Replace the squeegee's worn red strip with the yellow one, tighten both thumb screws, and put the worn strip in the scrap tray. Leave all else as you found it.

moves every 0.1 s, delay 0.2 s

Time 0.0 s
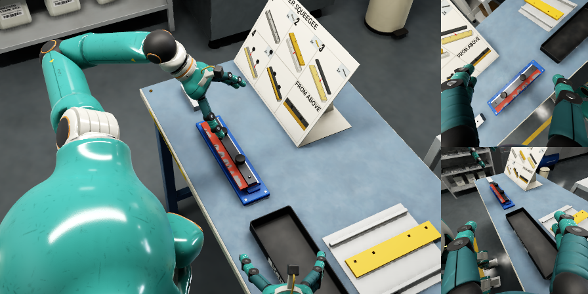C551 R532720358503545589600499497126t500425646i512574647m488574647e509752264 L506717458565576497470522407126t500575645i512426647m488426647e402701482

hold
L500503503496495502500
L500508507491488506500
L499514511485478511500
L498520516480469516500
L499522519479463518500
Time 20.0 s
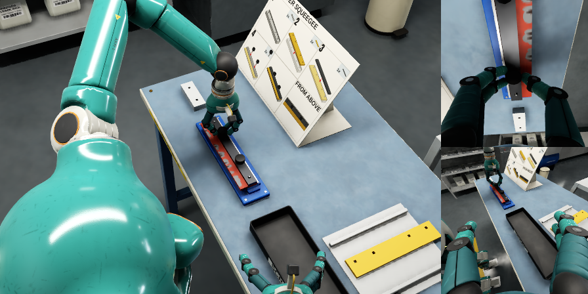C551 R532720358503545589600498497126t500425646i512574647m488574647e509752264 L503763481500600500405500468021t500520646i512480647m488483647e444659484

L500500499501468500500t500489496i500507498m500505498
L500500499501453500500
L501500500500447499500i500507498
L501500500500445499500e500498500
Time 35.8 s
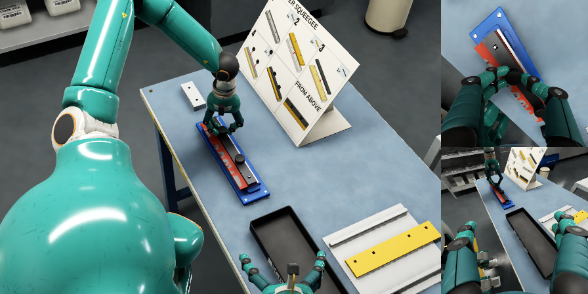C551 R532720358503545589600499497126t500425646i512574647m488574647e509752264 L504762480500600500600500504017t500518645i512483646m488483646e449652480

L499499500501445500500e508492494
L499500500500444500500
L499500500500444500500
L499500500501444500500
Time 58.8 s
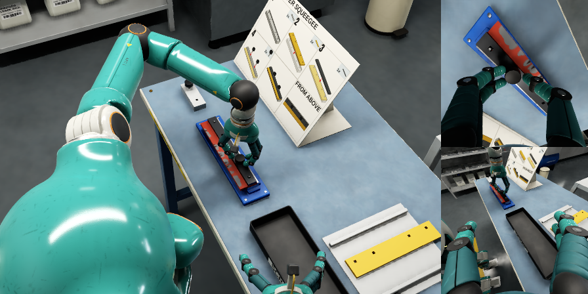C551 R532720358503545589600499497126t500425646i512574647m488574647e509752264 L515763456500600500405500531028t500523646i512478647m488478647e449695490

L500500500500498500500i500502500m500505500
L500500500500496500500t500495500i500500499m500505500
L500500500500495500500t500500499m500505500
L500500500500491500500t500495498i500505499m500503499
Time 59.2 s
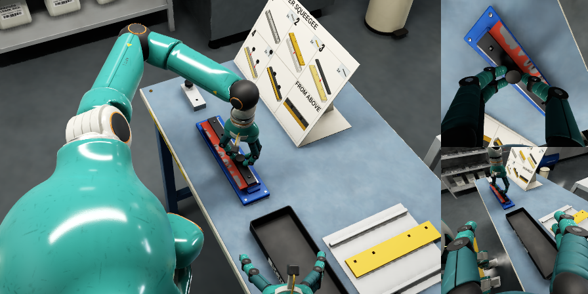C551 R532720358503545589600498497126t500425646i512574647m488574647e509752264 L515763456500600500404500529021t500519646i512479647m488482647e449695490

L500500500500483500500t500492497i500509498m500505498
L499500500500467500500t500491497
L499500499500452500500i500507498
L500500499501445499500m500504498
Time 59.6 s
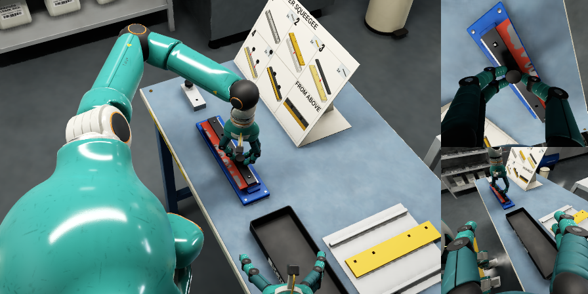C551 R532720358503545589600499497126t500425646i512574647m488574647e509752264 L514763456500600500400500498019t500518645i512480647m488484647e448696490

L501500500501443499500t500491497i500508498m500505498
L501500500500443500500t500489496m500505498e499508499
L501500500500443500500t500488496i500509498m500506498
L501500500501442499500
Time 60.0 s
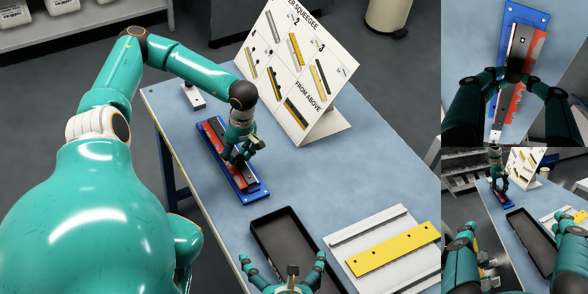C551 R532720358503545589600498497126t500425646i512574647m488574647e509752264 L514763456500600500427500431018t500518646i512481647m488485646e448697490

L502500501501443499500
L502500501501443500500i500508497m500505498
L502500502501443500500
L502500502501443499500
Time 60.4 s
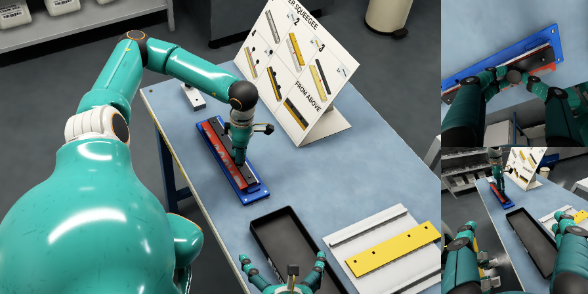C551 R532720358503545589600498497126t500425646i512574647m488574647e509752264 L514763455500600500506500400018t500518646i512481647m488486646e448700490

L502500503501443499500
L501500503501443500500
L501500503501443500500
L501500504501443500500
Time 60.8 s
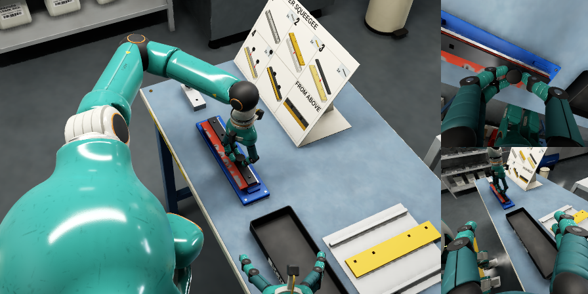C551 R532720358503545589600498497126t500425646i512574647m488574647e509752264 L515763455500600499586500449018t500519646i512481647m488486646e448703489

L500500504501442500500
L500500504501443500500
L499500504501442500500
L498500504501442500500
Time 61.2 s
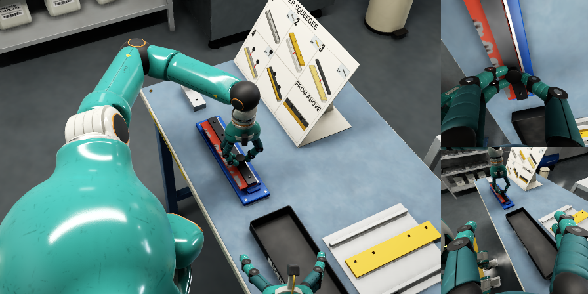C551 R532720358503545589600499497126t500425646i512574647m488574647e509752264 L516763455501600499595500533018t500518646i512481647m488485646e448706489

L498500503501443500500e498511497
L498500503501443501500
L498500502500443501500
L497500502500443500500
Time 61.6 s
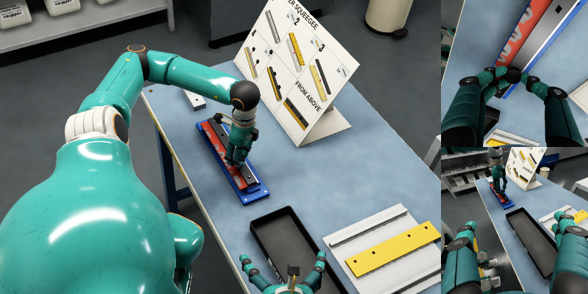C551 R532719358503545589600498497126t500425646i512574647m488574647e509752264 L516763456500600500536500593018t500517646i512480647m488484646e448711487

L497500501501443500500
L498500500501443500500
L498500500500447500500
L499500499500467500500
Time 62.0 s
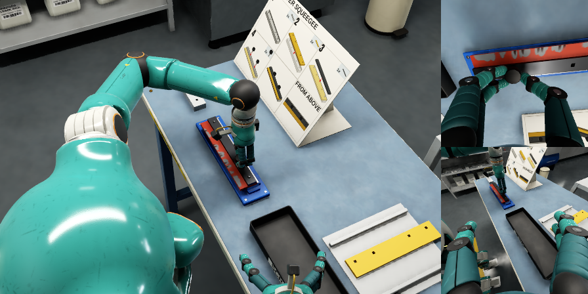C551 R532720358503545589600499497126t500425646i512574647m488574647e509752264 L515763456500600500451500587018t500517646i512480647m488484646e447715486

L499500499
hold
hold
Lt500494498i500505499m500503499
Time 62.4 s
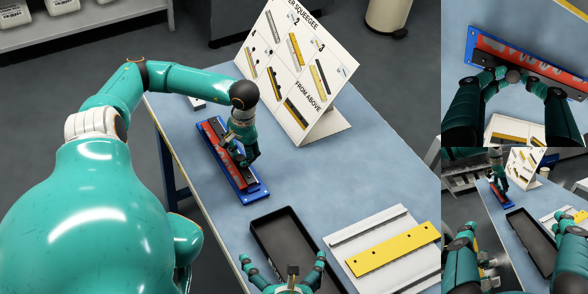C551 R532720358503545589600498497126t500425646i512574647m488574647e509752264 L515763457500600500428500569018t500517646i512480647m488484646e447717486

L500500499500502500500t500499500i500501500m500501500
L500500499500505500500t500502500i500498500m500498500
L500500499500510500500t500503500i500497500m500497500
L500500499499529500500t500503500i500496500m500496500
L500500500499548501500t500503500i500497500m500496500
L500500501500556501500i500501500
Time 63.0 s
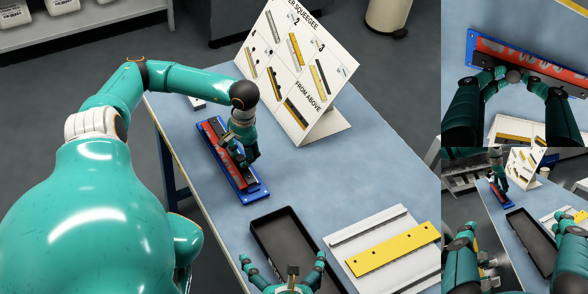C551 R532720358503545589600499497126t500425646i512574647m488574647e509752264 L515763456500600500439500579023t500520646i512478647m488482646e447715486

L501500500500558500500
L501500500500558500500t500501500m500499500
L500500500500558500500
L500500499499558500500t500501499m500499500e500494502
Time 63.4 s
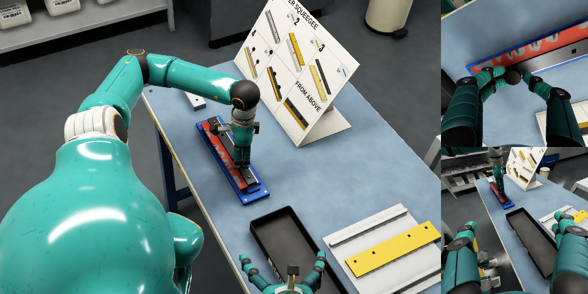C551 R532720358503545589600498497126t500425646i512574647m488574647e509752264 L515763456500600500519500598027t500523646i512477647m488479646e448710488

L500500499499558501500
L500500500500558500500
L500499500500558500500
L499500499500557501500
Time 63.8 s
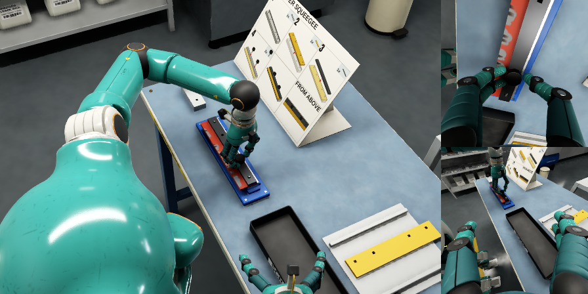C551 R532720358503545589600499497126t500425646i512574647m488574647e509752264 L515763456500600500588500547028t500524645i512478647m488478646e448707489

L499500500499557500500
L499500500499558500500
L499500499500558500500
L500500500500558500500
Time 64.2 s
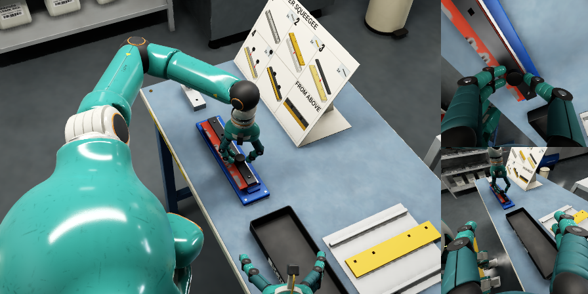C551 R532720358503545589600498497126t500425646i512574647m488574647e509752264 L515763456500600500593500462029t500524645i512478647m488478646e448703489

L500500500500558501500
L500500500500558501500
L499500501499558500500
L499500501499558500500
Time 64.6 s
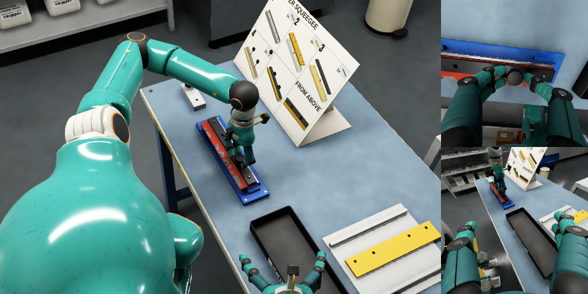C551 R532720358503545589600498497126t500425646i512574647m488574647e509752264 L515763456500600500539500408029t500524645i512478647m488478646e448701490

L499500500500557501500
L500500501500557501500
L500500501499558500500
L500500501499558500500
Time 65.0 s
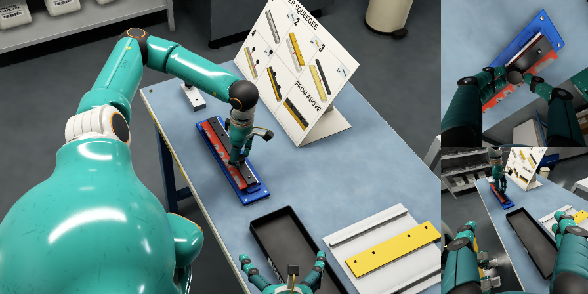C551 R532720358503545589600498497126t500425646i512574647m488574647e509752264 L514763456500600500445500417029t500524645i512478647m488478646e448698490

L500500500500558500500
L500500500500558500500
L500500501500554501500
L501500501500533501500
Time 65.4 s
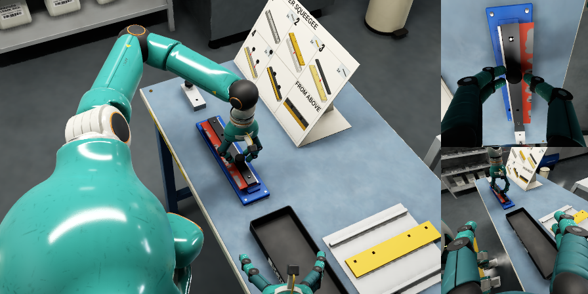C551 R532720358503545589600498497126t500425646i512574647m488574647e509752264 L514763456500600500400500491029t500524645i512478647m488478646e448696490

L501500500500511500500
hold
L499500500500500500500
Lt500497500i500505499m500504500
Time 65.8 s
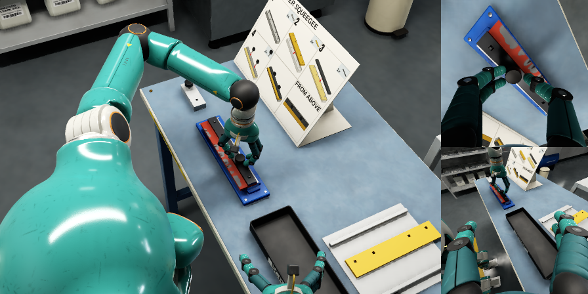C551 R532720358503545589600499497126t500425646i512574647m488574647e509752264 L515763456500600500405500531029t500524645i512478647m488478646e449695490

L500500500500499500500t500496500i500506499m500505500
L500500500500498500500t500496500i500501499
L500500500500497500500t500496500m500505500
L499500500500495500500t500496500m500505500
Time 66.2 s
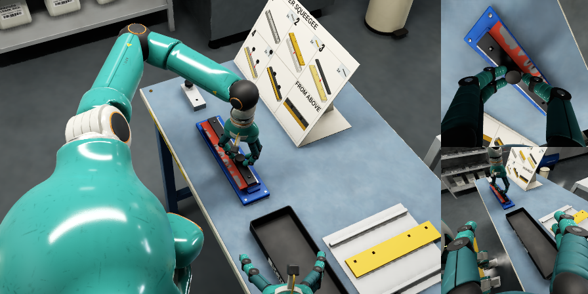C551 R532720358503545589600499497126t500425646i512574647m488574647e509752264 L515763456500600500404500530023t500520645i512480647m488482646e449695490

L500500500500490500500t500499500i500501500m500501500
L500500500500483500500t500497498i500505499m500503498
L500500500500467500500t500493497i500508498m500506497
L500500499500452500500t500492497
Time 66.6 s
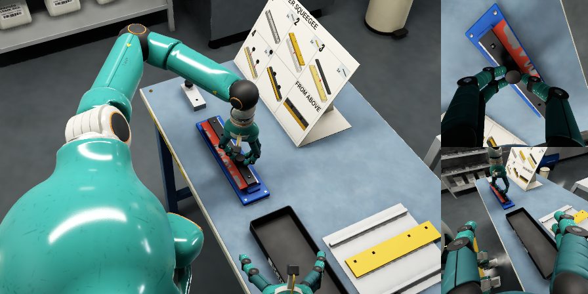C551 R532720358503545589600498497126t500425646i512574647m488574647e509752264 L515763456500600500401500514020t500519645i512479646m488483647e449696490

L500499499500445499500t500494498i500505499m500504499
L500499499501443499500t500493498i500505499
L501499500501443500500t500492497i500506498m500504499
L501500500500443500500t500491497i500507498m500505499
